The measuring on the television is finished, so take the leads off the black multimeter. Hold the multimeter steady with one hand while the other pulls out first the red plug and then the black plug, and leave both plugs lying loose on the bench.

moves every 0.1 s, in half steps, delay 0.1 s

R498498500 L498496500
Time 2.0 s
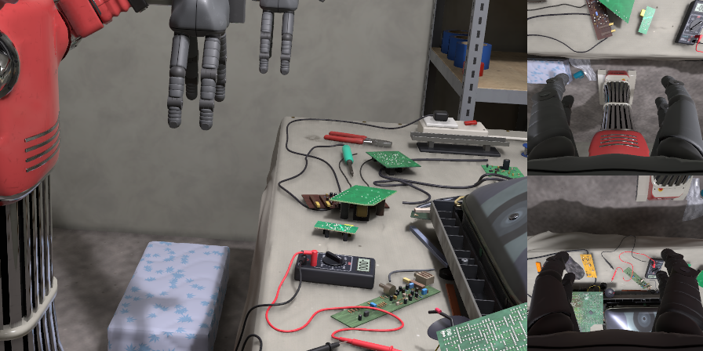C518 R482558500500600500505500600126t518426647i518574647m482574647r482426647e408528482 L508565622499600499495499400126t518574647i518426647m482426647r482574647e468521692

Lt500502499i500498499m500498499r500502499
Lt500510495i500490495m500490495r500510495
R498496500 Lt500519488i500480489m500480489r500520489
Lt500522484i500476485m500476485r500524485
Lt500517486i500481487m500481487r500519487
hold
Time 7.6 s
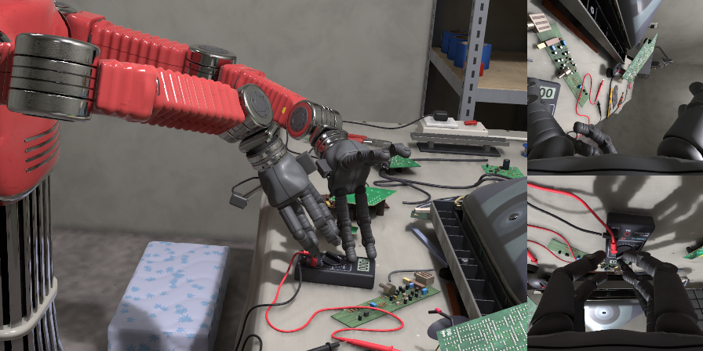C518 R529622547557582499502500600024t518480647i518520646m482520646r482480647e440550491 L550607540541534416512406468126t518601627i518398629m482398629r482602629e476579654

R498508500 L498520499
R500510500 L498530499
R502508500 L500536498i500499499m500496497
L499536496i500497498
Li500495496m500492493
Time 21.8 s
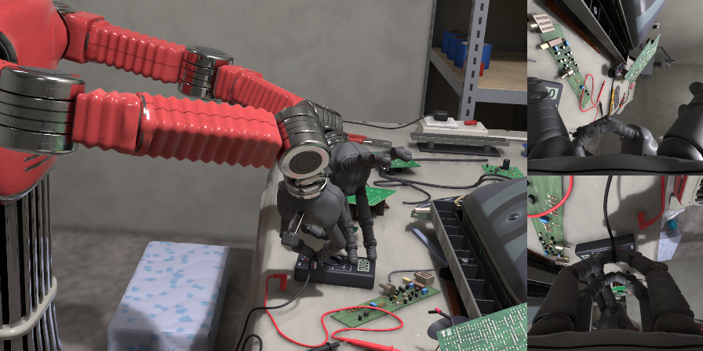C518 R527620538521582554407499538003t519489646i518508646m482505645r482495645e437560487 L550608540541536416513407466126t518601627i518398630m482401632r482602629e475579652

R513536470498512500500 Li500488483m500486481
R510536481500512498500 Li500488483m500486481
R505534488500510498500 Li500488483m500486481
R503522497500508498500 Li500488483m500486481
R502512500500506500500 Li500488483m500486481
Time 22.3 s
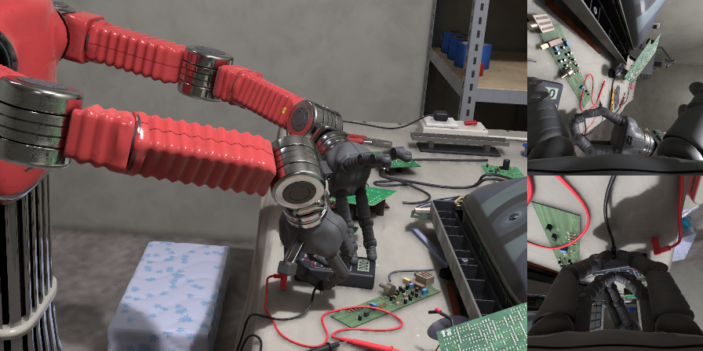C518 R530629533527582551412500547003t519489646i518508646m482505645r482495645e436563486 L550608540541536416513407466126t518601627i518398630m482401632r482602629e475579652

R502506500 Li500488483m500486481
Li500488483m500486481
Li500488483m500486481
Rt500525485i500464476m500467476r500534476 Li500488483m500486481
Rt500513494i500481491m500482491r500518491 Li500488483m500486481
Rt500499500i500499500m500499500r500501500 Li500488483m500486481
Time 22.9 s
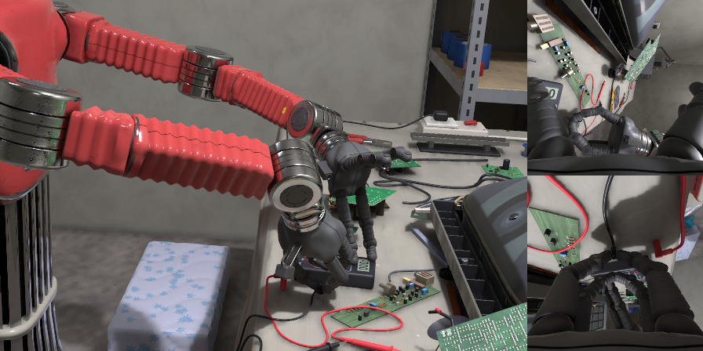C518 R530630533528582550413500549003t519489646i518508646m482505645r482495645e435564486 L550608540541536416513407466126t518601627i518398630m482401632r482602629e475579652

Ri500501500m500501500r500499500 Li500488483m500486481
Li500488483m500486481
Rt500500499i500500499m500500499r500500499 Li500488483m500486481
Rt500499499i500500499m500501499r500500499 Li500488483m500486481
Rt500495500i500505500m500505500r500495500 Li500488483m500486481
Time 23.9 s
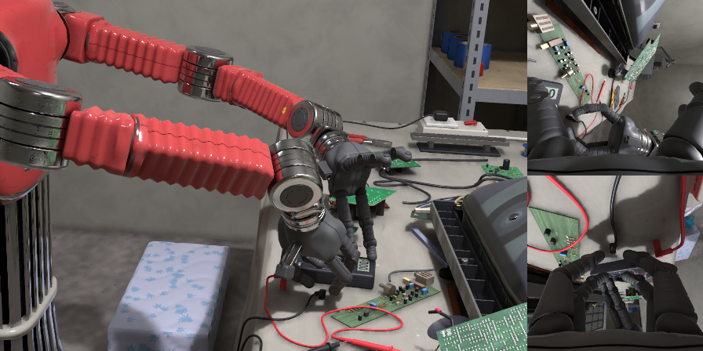C518 R530630533528582550413500549025t519479647i518519647m482519646r482481646e435564486 L550608540541536416513407466126t518601627i518398630m482401632r482602629e475579652

Rr500499500 Li500488483m500486481
Li500488483m500486481
Li500488483m500486481
Li500488483m500486481
Ri500501500m500501500r500499500 Li500488483m500486481
R501492498t500496500i500504500m500505500r500496500 L497526503i500488483m500486481
R501474498t500493500i500508500m500508500r500492500 L497508503i500488483m500486481
R499450494t500490500i500510500m500510500r500490500 L497476505i500489483m500487481
R491430490t500489500i500511500m500511500r500489500 L494442510i500490484m500488482
R481422480t500489500i500511500m500511500r500489500 L487416524i500500497m500497493e520430547
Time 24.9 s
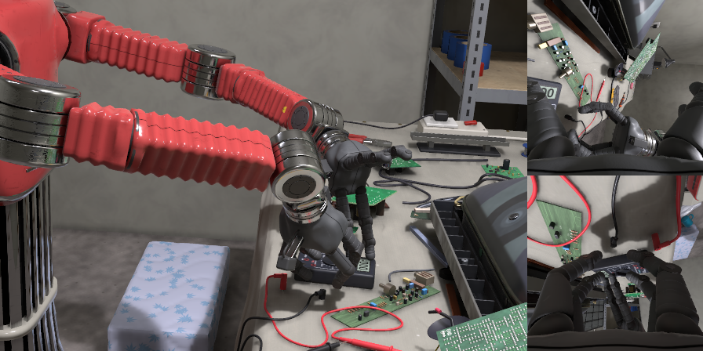C518 R530625532528582550413500549037t519473647i518526647m482526646r482474647e434562485 L550607540541536416513407466126t518601627i518392623m482393625r482602629e476578654

R474420471i500508500m500508500r500492500 L475416541i500506505m500505504e521410569
R471432466e467476483 L473436558i500507507m500507507e515414579
R469444466 L472456561i500504503m500505504e506424575
R472460470 L474468552e500438560
R478474477 L478480536i500498497e498462542
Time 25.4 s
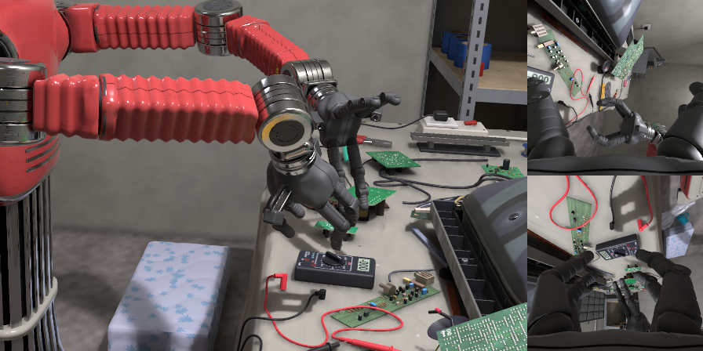C518 R524606525528582550413500549059t519462647i518537647m482537646r482463647e426555481 L546589551541534416512406468126t518601627i518400631m482400631r482602629e480556671

R488486486 L487490522e498480525
R495494495
hold
hold
hold
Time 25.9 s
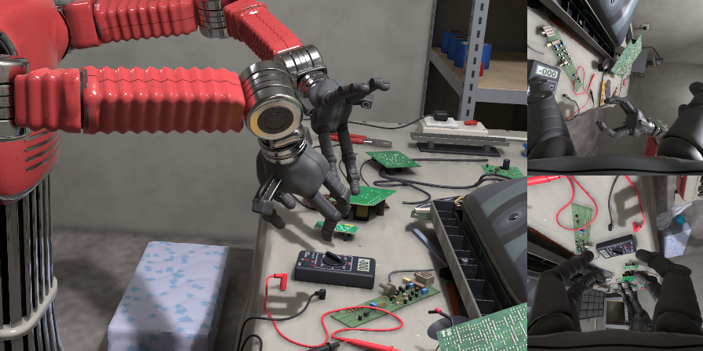C518 R521603522528582550413500549059t519462647i518537647m482537646r482463647e423555479 L543586557541534416512406468126t518601627i518402633m482402633r482602629e479550677

hold
hold
R496496501
hold
hold
hold
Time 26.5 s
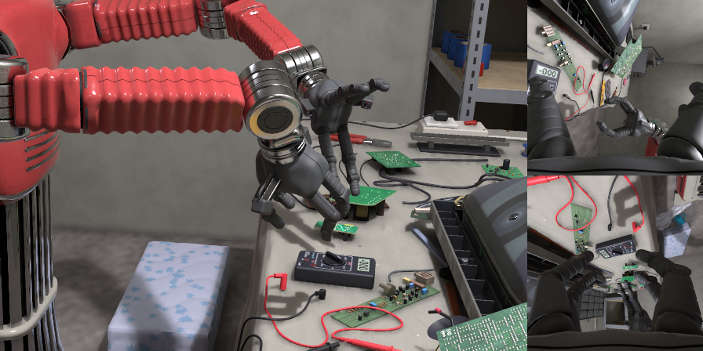C518 R520603522528582550413500549059t519462647i518537647m482537646r482463647e423555479 L543586557541534416512406468126t518601627i518402633m482402633r482602629e479550677

hold
hold
hold
hold
hold
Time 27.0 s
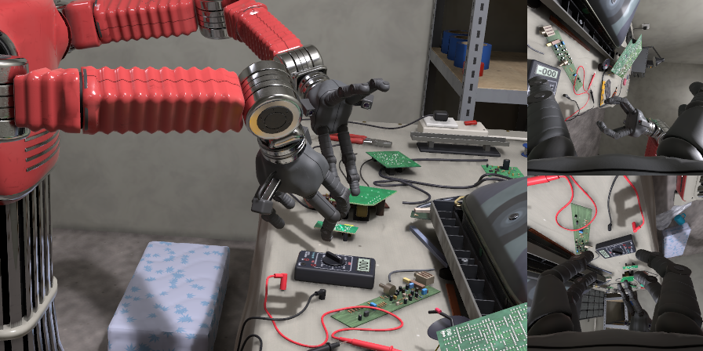C518 R520603522528582550413500549059t519462647i518537647m482537646r482463647e423555479 L543586557541534416512406468126t518601627i518402633m482402633r482602629e479550677

hold
hold
hold
hold
hold
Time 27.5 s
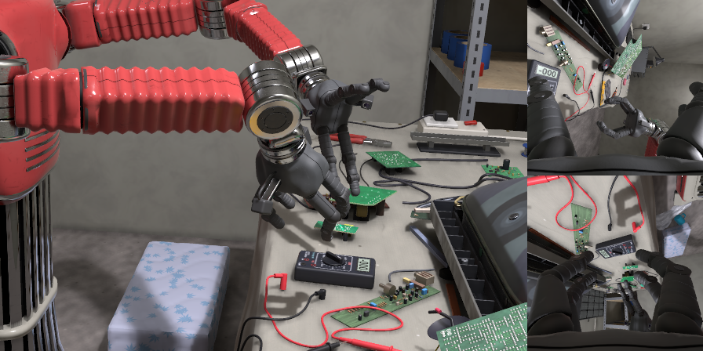C518 R520603522528582550413500549059t519462647i518537647m482537646r482463647e423555479 L543586557541534416512406468126t518601627i518402633m482402633r482602629e479550677

done
